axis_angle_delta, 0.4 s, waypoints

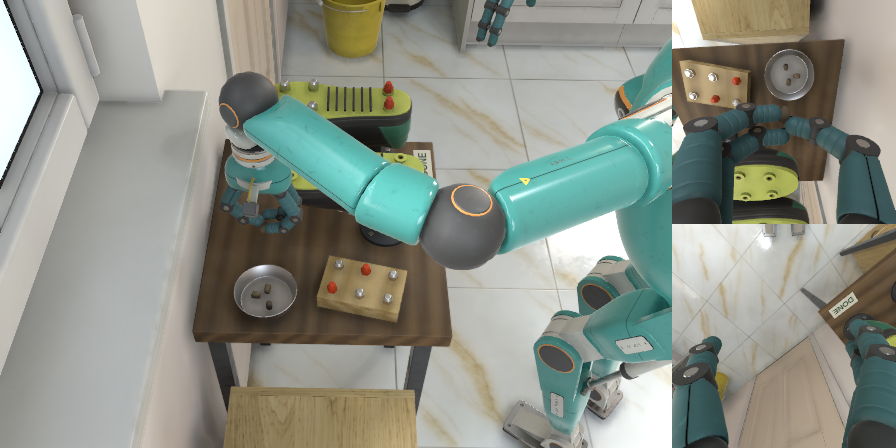R 420 -17 260, 0 0 -100, 0 100 0, 126, tips 0 -75 146, 12 74 147, -12 74 147. L 461 568 183, -1 -1 -100, 83 56 -1, 0, tips 0 10 131, 12 -10 132, -12 -2 129. Base. Camera -38 994 971, 41 -48 -77, -76 -65 1

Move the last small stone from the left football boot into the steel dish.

right position: 0.0 0.0 0.0
left position: 0.2 3.0 -11.7; rotation: 0.02 -0.01 -1.00 15.2; thumb: 0.0 -0.5 -0.3; index: 0.0 1.0 -0.5; middle: 0.0 0.0 0.0
base: 0.0 0.0 0.0
